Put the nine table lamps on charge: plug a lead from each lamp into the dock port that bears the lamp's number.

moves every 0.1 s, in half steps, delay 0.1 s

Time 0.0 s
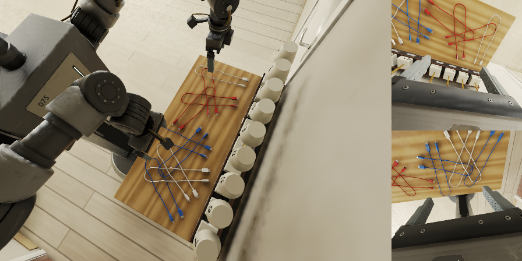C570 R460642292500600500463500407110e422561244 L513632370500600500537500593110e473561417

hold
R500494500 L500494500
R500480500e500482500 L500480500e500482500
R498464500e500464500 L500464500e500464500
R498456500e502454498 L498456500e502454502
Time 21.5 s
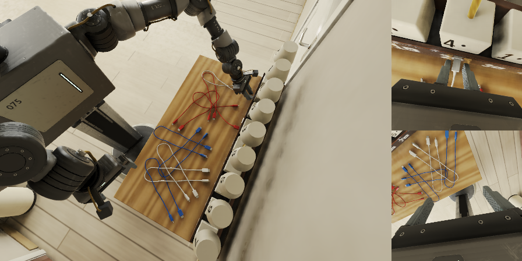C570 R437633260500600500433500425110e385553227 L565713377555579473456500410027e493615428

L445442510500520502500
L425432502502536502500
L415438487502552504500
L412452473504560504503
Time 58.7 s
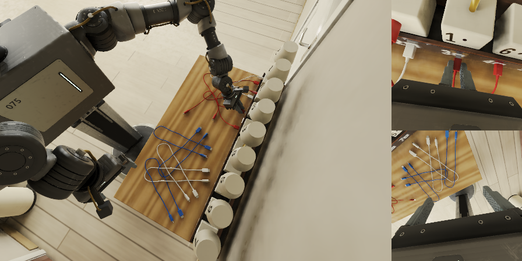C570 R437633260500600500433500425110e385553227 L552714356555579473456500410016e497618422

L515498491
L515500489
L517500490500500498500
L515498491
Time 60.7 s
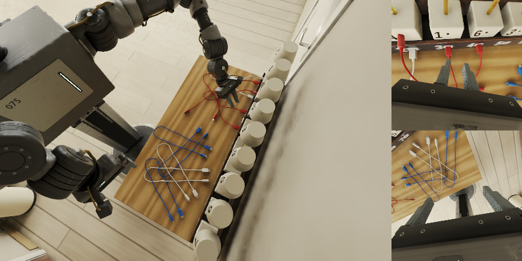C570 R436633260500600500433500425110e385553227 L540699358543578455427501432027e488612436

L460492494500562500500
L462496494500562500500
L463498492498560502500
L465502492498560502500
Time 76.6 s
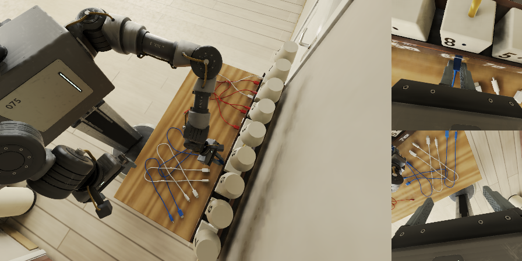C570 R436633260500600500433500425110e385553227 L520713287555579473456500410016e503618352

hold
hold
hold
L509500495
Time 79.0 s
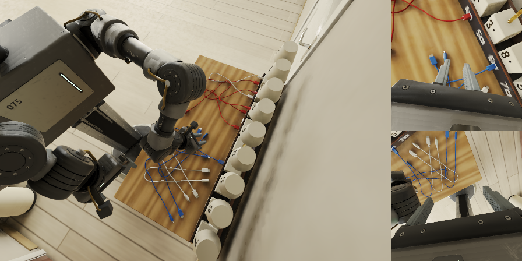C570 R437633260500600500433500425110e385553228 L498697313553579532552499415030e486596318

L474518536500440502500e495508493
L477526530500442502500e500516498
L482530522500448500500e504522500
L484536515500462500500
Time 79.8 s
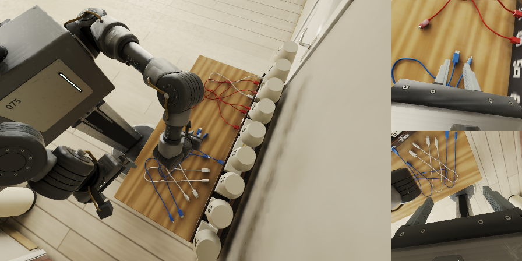C570 R437633260500600500433500425110e385553227 L491707322525579556592500460030e485603316

hold
hold
L506514519500502500500
L515528534500504500500
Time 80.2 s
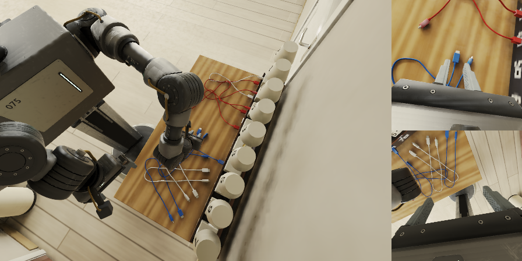C570 R437633260500600500433500425110e385553227 L491707322525579556592500460030e485603316

L514538536
L510540523
L503536510
L502528504
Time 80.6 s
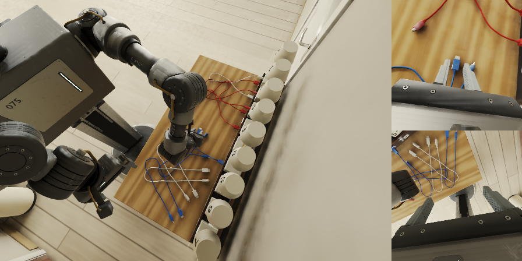C570 R437633260500600500433500425110e385553227 L493714328525579556591500459030e487608319

L500518500
L500512500
hold
hold
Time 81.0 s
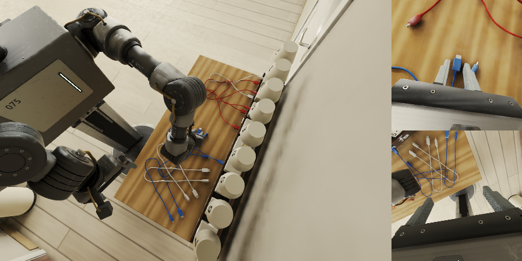C570 R437633260500600500433500425110e385553227 L493718328526579556591500459030e487612319

L500500500500500500470
hold
hold
hold
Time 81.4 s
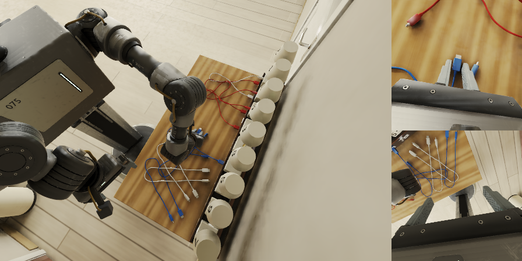C570 R437633260500600500433500425110e385553227 L494719328526579556591500459017e487612319

hold
hold
L500478500500502500500
L502456498500506500500e504458500
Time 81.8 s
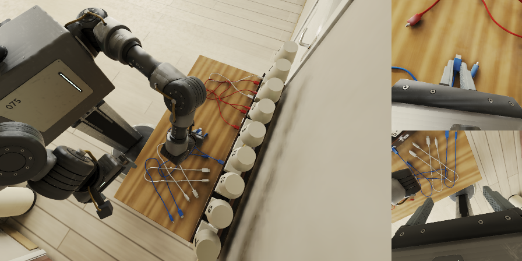C570 R437633260500600500433500425110e385553227 L494718328526579556591500459016e487612319

L511438495500522500500e504438500
L519434494500538500500e502432502
L527442491500552500500e496440500
L531458489500558500500
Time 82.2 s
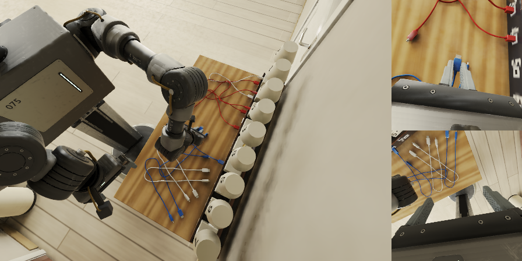C570 R437633260500600500433500425110e385553227 L496706327535579550582500443016e487602319

L533474487502558500500
L538480486500558500500e510480517
L536488486500558500500e521492528
L538492484500560500500e528494539
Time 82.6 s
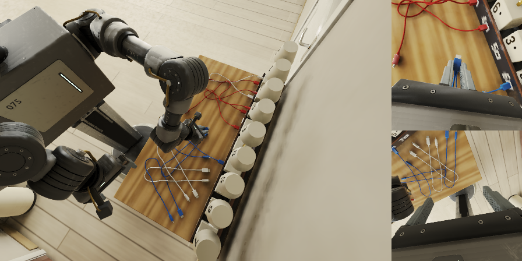C570 R437633260500600500433500425110e385553227 L503701324552579533553500415016e488594321

L538498484500560500500e532500545
L540500482500560500500e540504562
L538504480498558500500e550510583
L536510480498560500500e558528606
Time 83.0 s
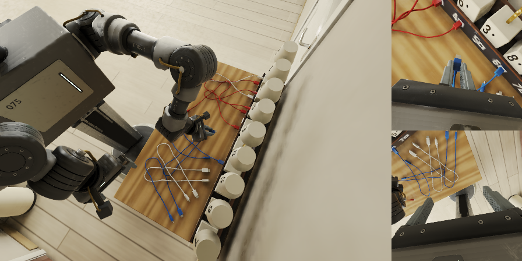C570 R437633260500600500433500425110e385553227 L511701321561579510515501401016e494594330

L538518480498560500500e561538635
L540526478498558500500e555548652
L543536476498556500500e546556659
L543542474498550500500e525564647
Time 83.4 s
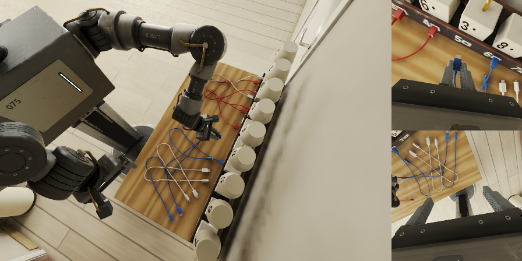C570 R437633260500600500433500425110e385553227 L518705316559579485475501403016e505600353

L542542478498534500500e513558606
L534538483498518500500e502552561
L517524490
L505510494
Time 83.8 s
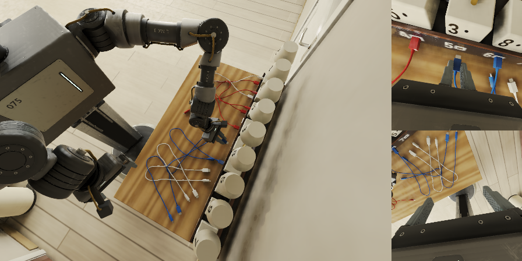C570 R437633260500600500433500425110e385553227 L526713313555579474456501410016e508611374

hold
hold
hold
hold
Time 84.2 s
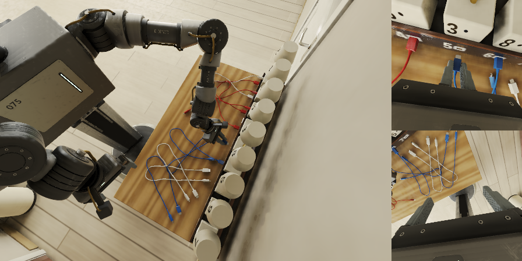C570 R437633260500600500433500425110e385553227 L526713312555579473456500410016e508613375

L502500498
L504500496
L506500497e501508510
L508500497e500514516
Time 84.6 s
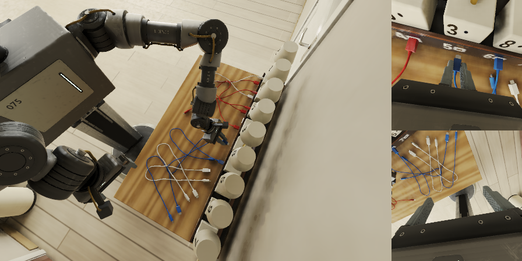C570 R437633260500600500433500425110e385553227 L526713312555579473456500410016e508613375

L510502497e500516516
L511502495e501514512
L511500495e501510510
L509498495e499512510
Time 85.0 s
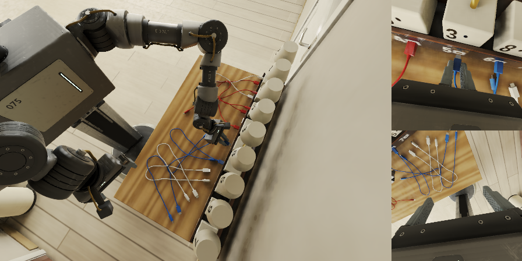C570 R437633260500600500433500425110e385553227 L529714311555579473456500410016e508616377

L511498495
L511500495
L511502495
L513502493
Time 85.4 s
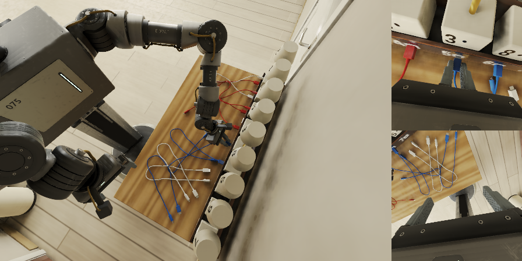C570 R436633260500600500433500425110e385553227 L530713310555579473456500410016e507617378

L515502491
L517502492
L517502492498500498500
hold
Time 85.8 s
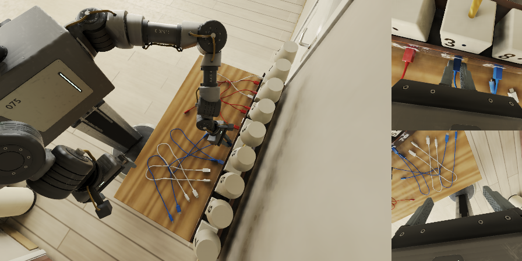C570 R436633260500600500433500425110e385553227 L532713310555579473456500410016e507618378

hold
hold
L506500497
L502500498498500498515
L500500498498500500511
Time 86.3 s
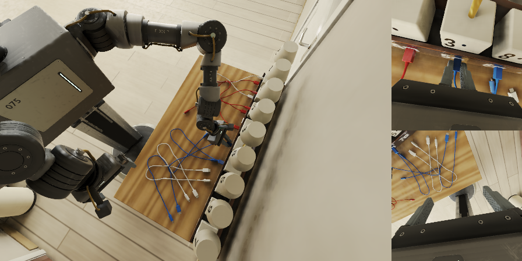C570 R436633260500600500433500425110e385553227 L532713310555579473456500410016e507618378

hold
L500500500500500500500
L496496502
L487484505
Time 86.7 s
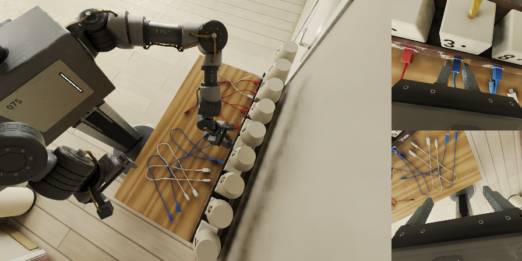C570 R437633260500600500433500425110e385553227 L532714309555579472456499410027e507618378

L475468510
L457448512500496500500
L439436510500492498500
L421436488500488498500e500466424
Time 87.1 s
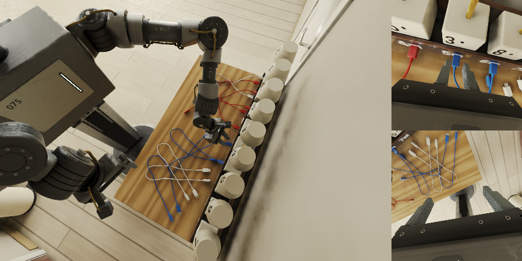C570 R437633260500600500433500425110e385553227 L527708311555579473456499410027e508615380

L413446463500482498491e488468360
L412468435500478498500e464462301
L418492421500476496500e436458274
L429518424503476494500e415470284
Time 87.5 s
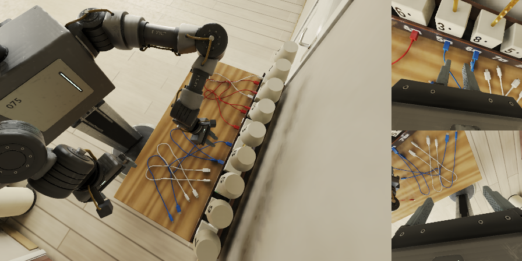C570 R437633260500600500433500425110e385553227 L511698306558578477466498406023e506608358

L444538442502476496500e411488326
L463546466500484498500e434510395
L483544486500492498500
L496528498
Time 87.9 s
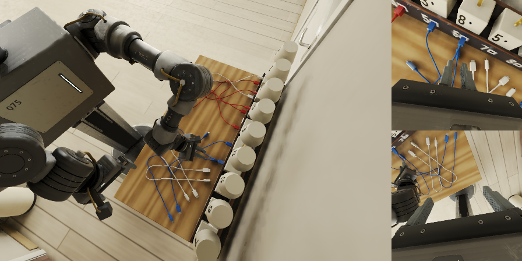C570 R436633259500600500433500425110e385553228 L500704293563577487479500402018e491605324

hold
hold
hold
hold
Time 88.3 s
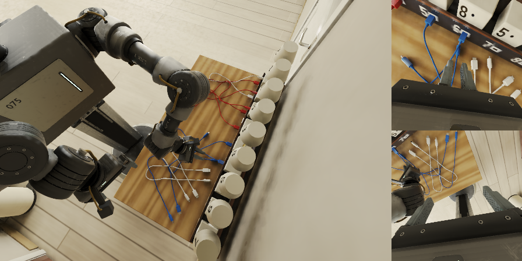C570 R437633260500600500433500425110e385553227 L499707293563577487480500402018e490608322

hold
hold
L500500502
L500500502
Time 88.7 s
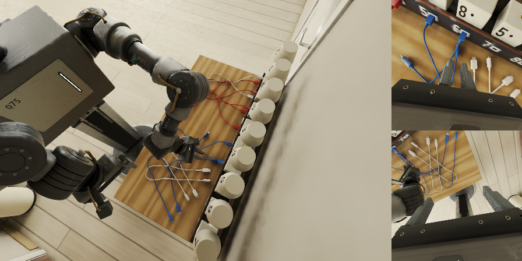C570 R437633260500600500433500425110e385553227 L499707293563577487480500402018e490608322

hold
hold
hold
L500510496500496500500
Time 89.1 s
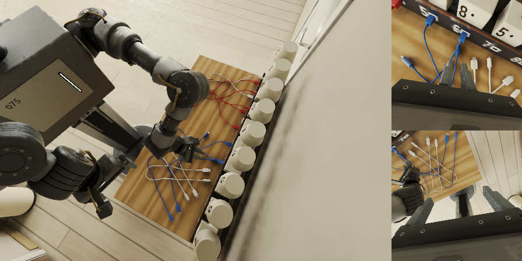C570 R437633260500600500433500425110e385553227 L499707293563576487480500402018e490608322

L503522492500492500500
L505532490
L509536493
L511536495
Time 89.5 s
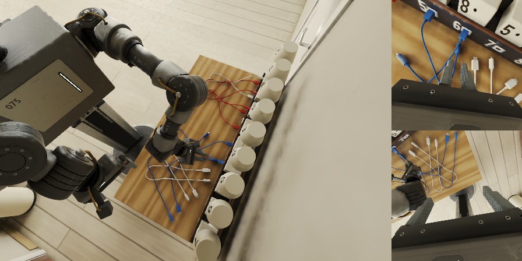C570 R437633260500600500433500425110e385553227 L500712292564577490484500401018e489612321

L514532497
L518522498
L524512498e518512524
L528506497e523514532
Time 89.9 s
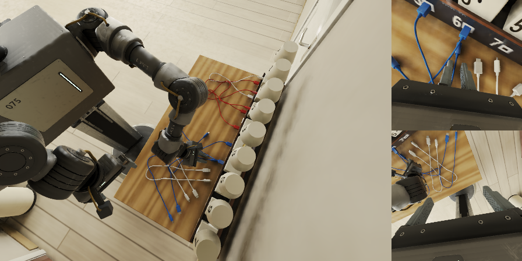C570 R437633260500600500433500425110e385553227 L503718291564577490484500401018e489616322

L530504497e524516537
L532502497e521514534
L530502497e519510530
L524500496498500500500e513510525
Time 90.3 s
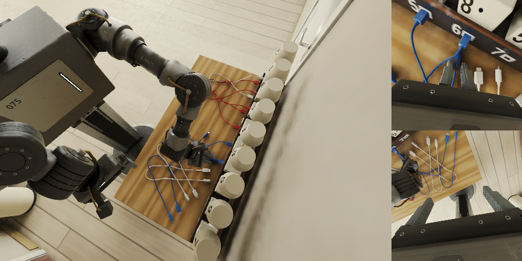C570 R437633260500600500433500425110e385553227 L509718291563577490484500401018e493619328

L518500498e510510521
hold
hold
hold
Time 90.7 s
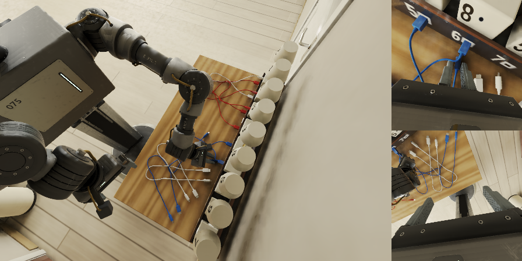C570 R437633260500600500433500425110e385553227 L512718291563577490484500401018e495621332

L502500498500500500482
hold
hold
L500500500
hold
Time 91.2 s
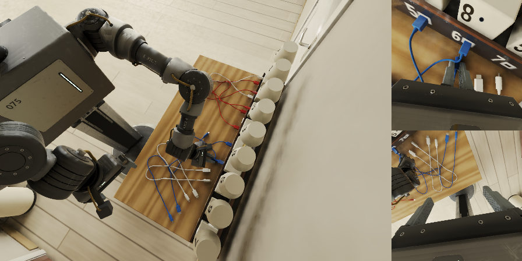C570 R437633260500600500433500425110e385553227 L512718291563577490485500401011e495621333

hold
hold
hold
L488498495
L477496494
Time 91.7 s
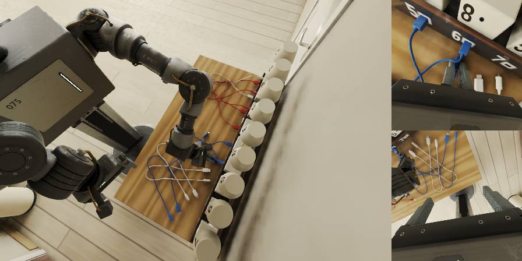C570 R437633260500600500433500425110e385553227 L512718291563577490485500401011e495621333

L461494492
L454490493
L466472497
L490450503500502500500e501454490
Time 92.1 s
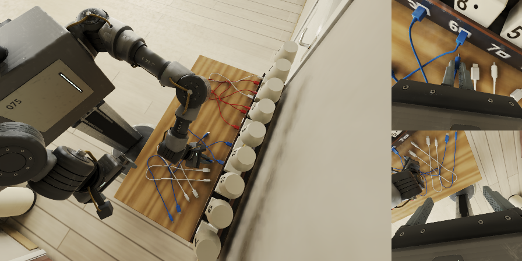C570 R437633260500600500433500425110e385553227 L505717289563577489484499401011e493622329

L510422521500506500500e515418510
L526404543502510500500e534402542
L541412573502512500500e551418590
L552434598500514500500e561438631
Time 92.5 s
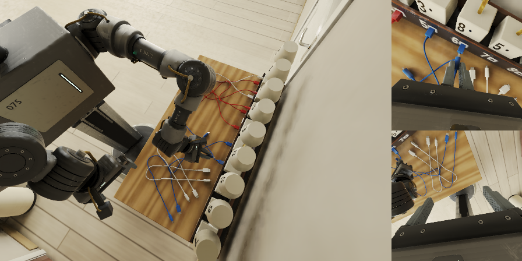C570 R437633259500600500433500425110e385553227 L507701294563576486479500402011e496609331

L561460615500516500500e561468675
L564480619500516502500e551496710
L568490620500518500500e532514738
L569498612498518500500e503528748
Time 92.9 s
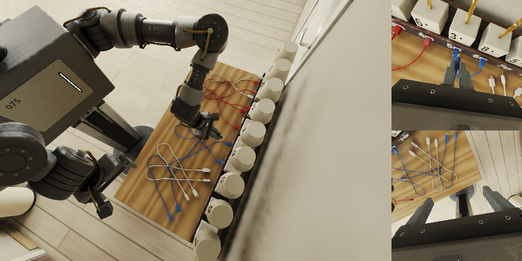C570 R437633260500600500433500425110e385553227 L519694316561577480469500405011e507601363

L577514594498518500500e475542723
L583528575500518500500
L573534538498514498500
L556534508498508498500
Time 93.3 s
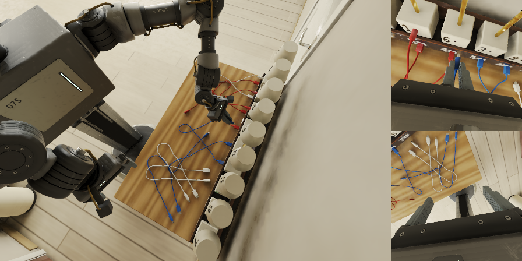C570 R437633260500600500433500425110e385553227 L534697334558577474458500409011e505607404

L529522493
L511510493500502500500
hold
hold
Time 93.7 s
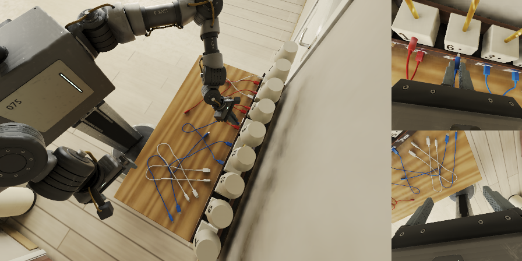C570 R437633259500600500433500425110e385553227 L540701334558576472456500410011e503610408

hold
hold
L498500498
L498500496
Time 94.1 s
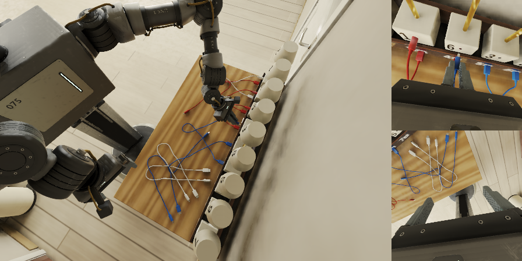C570 R437633260500600500433500425110e385553227 L540701334558576471456500410011e503610408

hold
hold
hold
hold
L500500498
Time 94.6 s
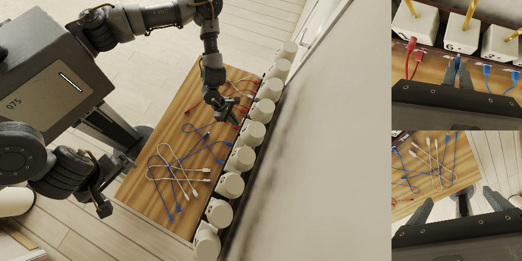C570 R437633260500600500433500425110e385553227 L539701334558576471456500410011e504610407

L504498498
L508498497
L511498495
L511500495
